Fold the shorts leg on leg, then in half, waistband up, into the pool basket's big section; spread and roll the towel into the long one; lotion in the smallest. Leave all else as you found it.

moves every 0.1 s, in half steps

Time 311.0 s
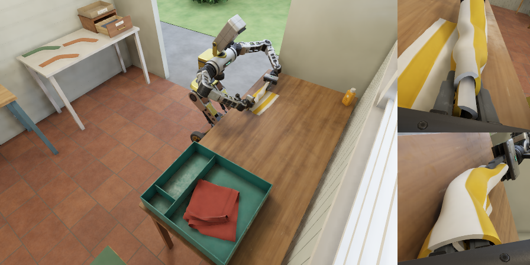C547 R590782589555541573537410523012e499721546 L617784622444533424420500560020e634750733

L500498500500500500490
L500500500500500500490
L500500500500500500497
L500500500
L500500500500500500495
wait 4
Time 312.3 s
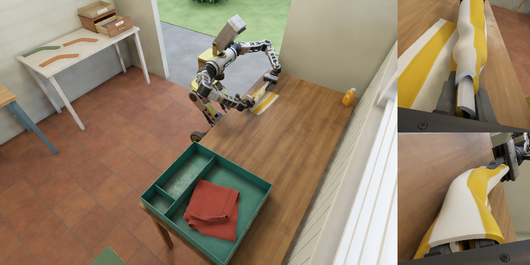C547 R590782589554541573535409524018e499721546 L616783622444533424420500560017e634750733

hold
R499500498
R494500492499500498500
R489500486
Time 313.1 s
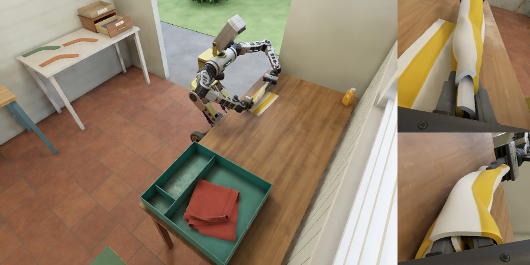C547 R587782585554541573532409527018e496721546 L616783622443532424420500560016e634750733

R486500478496498498500
R483500478
R485498476497500500500
R486498478497500500500
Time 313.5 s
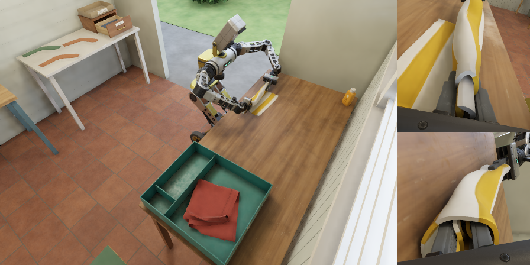C547 R584782581554542573531409529018e493721546 L616783621443532424420500560016e634750733

R484500479496498498500
R486500478496498498503
R486498478496498498500
R486498481496498498500
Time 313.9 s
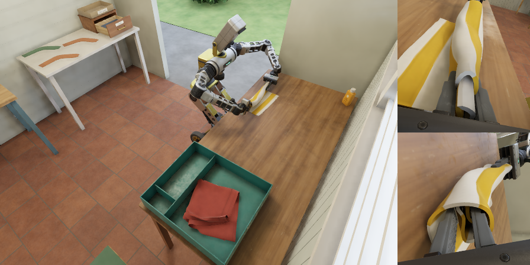C547 R581781576554543572529410532020e489722546 L616783622444533424420500560016e634750733

R486498481494498499497
R486500481494498499500
R487500482496498498500
R487498482496498498500
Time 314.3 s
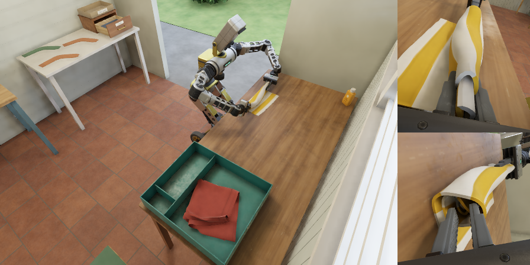C547 R578781573553545572528411535017e486723546 L616783622444533424420500560016e634750733

R484494479493496498500e476514501
R482490476491494494503e473520501
R482490473491494494500e474518502
R481490474491494494500e477516503
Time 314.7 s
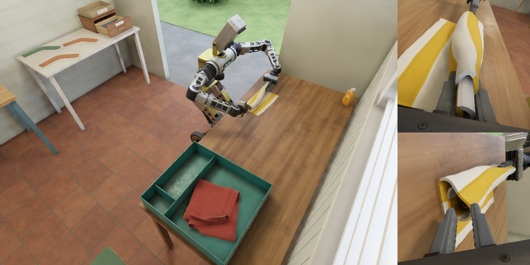C547 R574779567552548571523412543020e481727546 L616783622444533424420500560016e634750733

R482490476491494494500e477518503
R482488476491496494500e475518504
R481490474491496494500e478514504
R482490476491494494500e482514503
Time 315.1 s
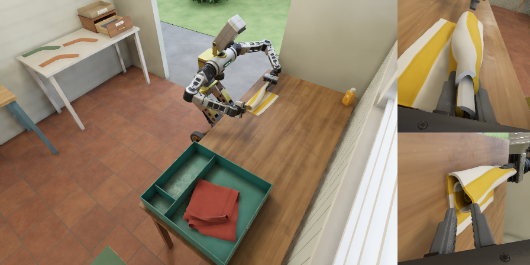C547 R569777562552550569517415549020e476730547 L616783622444533424420500560016e634750733

R489494486e491508502
Re500502500
hold
R500500500498500501500
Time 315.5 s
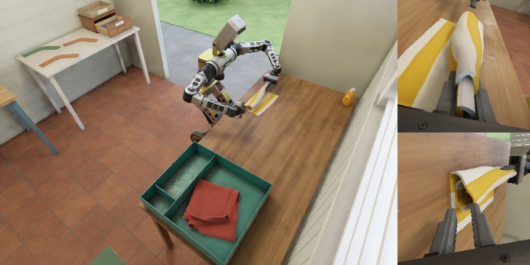C547 R569777561551551569516415551020e475731547 L616783622444533424420500560016e634750733

R500500500
R500500500500500500500
L500500500501500502500
L500496500508496511500
L500492500517490522500
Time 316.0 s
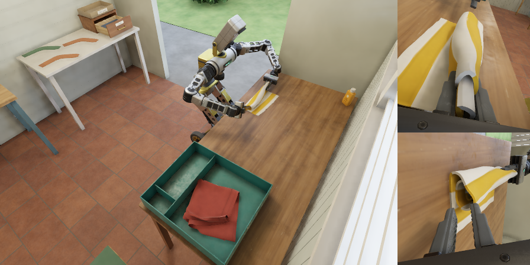C547 R568777560551552569516416551020e475731547 L616783622443533424419496559016e634750733

L501490502522488529500e503478498
L501490502525486529500e504478495
L502490499525486529500
L500490500525488529500
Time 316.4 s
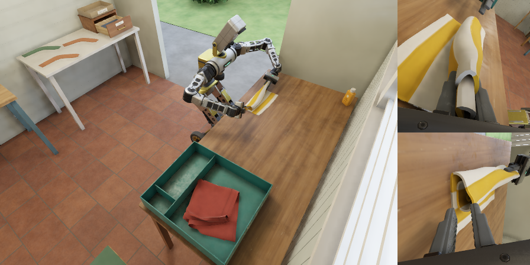C547 R568777560551552569516416551020e475732547 L616781622444534424417473549016e635746733

L500492500522488529500
L502494499522488526500
L500496500521488524500
L500496500521488524500
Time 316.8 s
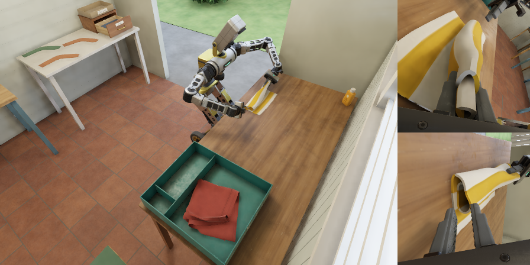C547 R568777560551552569516416551020e475731547 L617779622444535425421449535016e635744732

L501498502522486526500
L500498500522486526500
L500496500521488524500
L500496500521488524500
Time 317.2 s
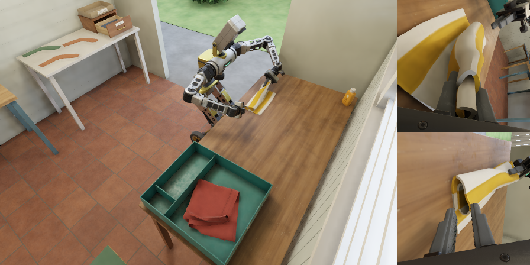C547 R568777560551552569516416551020e475731547 L617779622445537425431429516016e635742732

L502498499521488524500
L500500500519488526500
L500500500521486527500e500484497
L500500500521486527500
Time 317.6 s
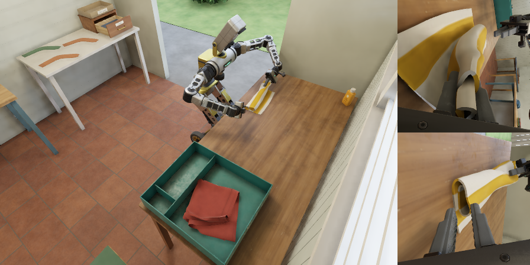C547 R568776560551552569516416551020e475731547 L617779622445538426445416498016e635739731

L502500499519486526500
L502502499519486526500
L500502500519486526500
L500500500519488526500
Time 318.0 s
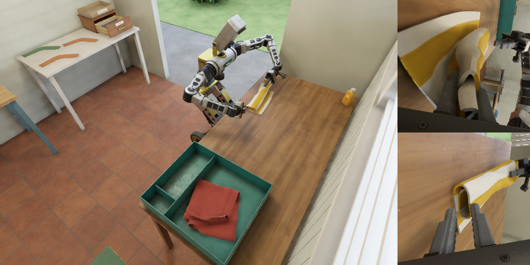C547 R568777560551552569516416551020e475731547 L617779622445538425461410483016e635737731

L500500500519488526500
L502500499522486526500
L502502499522486526500
L500500500518488524500
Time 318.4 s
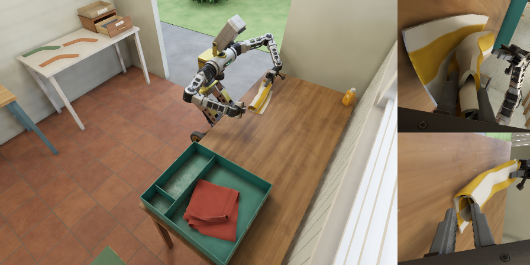C547 R568777560551552569516416551020e475731547 L617779621445539426483408464016e636735730

L500500500511492514500
L500500500
hold
hold
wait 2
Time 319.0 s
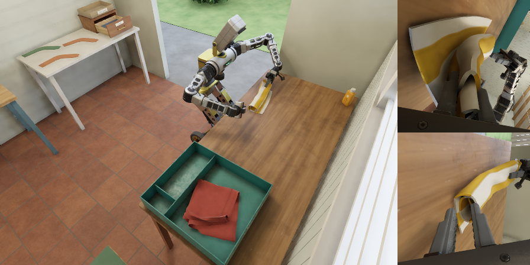C547 R568777560551552569516416551020e475731547 L617779621445539426490409459016e636735730

R509492508488492497509 L500500500507494510500
R516484515476482495517 L502498499514490519500
R522480519471478495500 L502498499517488522500
R520482517472480496508 L503498498517488522500
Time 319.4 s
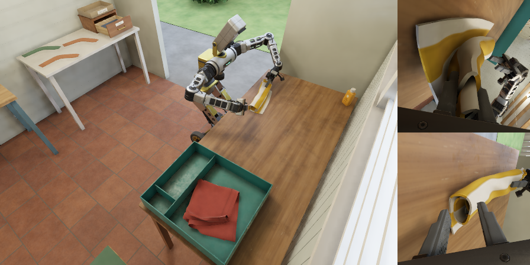C547 R571774563546560566508423564037e478728547 L617779621445540426503413451015e636733729

R519482518472480496500 L502498499517488522500e501486492
R519482518471480495509 L502500499517488522500
R520482517471480495500 L502500499517488522500
R520482517471480495508 L502500499517488522500
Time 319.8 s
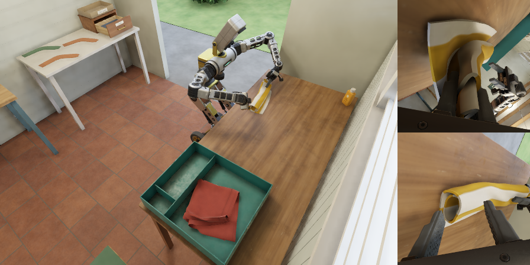C547 R576770567539572558495439579054e484721547 L618779621445540426521421442015e636731728

R520482517471478495500 L503498498517488522500
R519482516472478496508 L502498499517488522500
R521480514472480496500 L502498499517488522500
R522482516472480496505 L502500499516488521500e500502497
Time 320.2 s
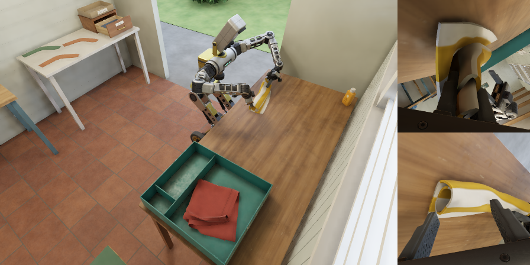C547 R580766570533582547480458588070e490714548 L618778621445540426538434435015e636729727

R525490523474476499500 L502500499516490521500
R530498533478474504505 L502500499514490519500
R532502536479474506500 L502498499514490519500
R531502537479474506505 L502498499514488519500
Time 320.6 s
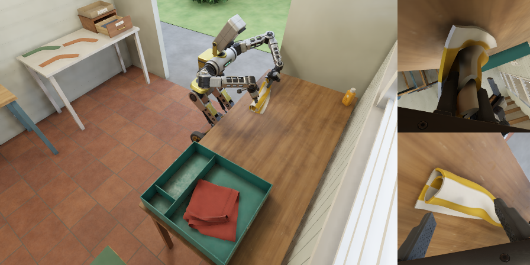C547 R586765576523590537463473589080e502708551 L618778620445540427552448432015e636729726

R531500534479474506500 L503500498514490519500
R531502534481472504505 L503502498514490519500
R534502535481472504500 L503500498513490518500e501508502
R531500534479474506506 L502498499513488518500
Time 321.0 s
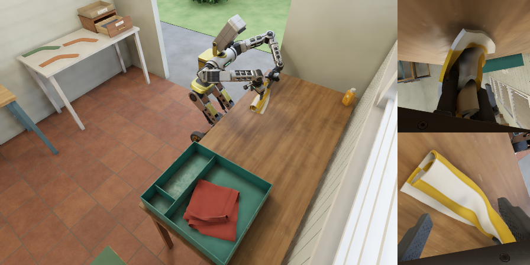C547 R593765584513596527446484583090e516702556 L619778620445541427563463432015e636728725

R534500535479474506500 L503500500514488519500
R533500533479474506505 L502500499514490519500
R533500533479474506500 L502500499514490519500
R533500533479472506505 L502500499514490519500e500502500
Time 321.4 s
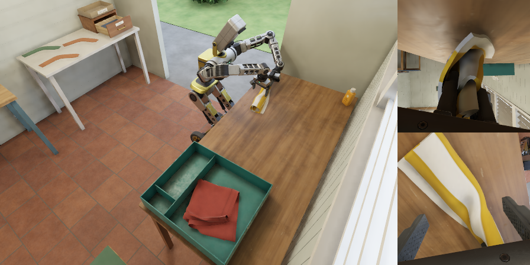C547 R600765591504599513431494572101e529699565 L619778620445541427573480435015e636727725

R534500535479472506500 L502500499513490518500
R531500531481476504500 L503500498512490519500
R520500520487484502500 Le501506502
R506500505496494501500 L500500500504498505500
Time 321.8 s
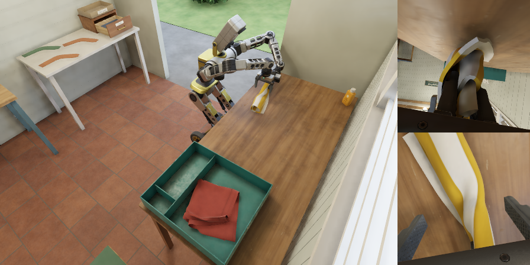C547 R606765598500600500420500560106e540698574 L620778619445540427578493438015e636728725

hold
hold
L502500499508494511500
L505502496516488521500
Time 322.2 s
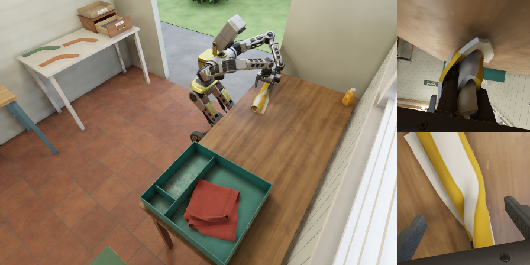C547 R606765597500600500420500560106e540698573 L620778619445540427579498439015e636728725

L505502496519484526500e502506496
L505504496521484527500
L506504498521484527500
L505502496519486526500
